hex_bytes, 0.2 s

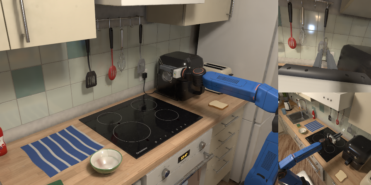R 160 437 1460, -67 1 74, 74 2 67, 17. Camera 717, 1 39 92, 100 -1 0

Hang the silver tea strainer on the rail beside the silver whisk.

8607D182E7E181C808FF3
